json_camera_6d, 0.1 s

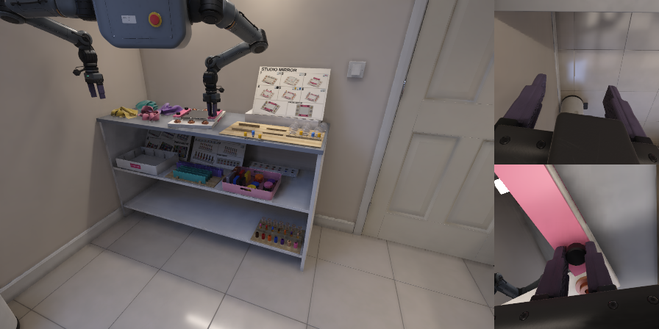R -211 -309 1446, -1 90 43, 89 21 -41, 25. L -853 -394 1357, -1 90 44, 86 24 -46, 76. Base. Camera 1239, 1 -90 -44
{"right": {"position": [-0.211, -0.309, 1.446], "rotation": [0.465, -0.379, 0.800, 0.885, 0.210, -0.415], "gripper": 0.025}, "left": {"position": [-0.853, -0.394, 1.357], "rotation": [0.517, -0.368, 0.773, 0.856, 0.236, -0.460], "gripper": 0.076}, "base": [0.000, 0.000, 0.000]}

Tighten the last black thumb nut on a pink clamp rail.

{"right": {"position": [-0.211, -0.310, 1.447], "rotation": [0.800, -0.258, 0.542, 0.600, 0.352, -0.718], "gripper": 0.000}, "left": {"position": [-0.853, -0.395, 1.358], "rotation": [0.517, -0.369, 0.772, 0.856, 0.236, -0.460], "gripper": 0.076}, "base": [0.000, 0.000, 0.000]}
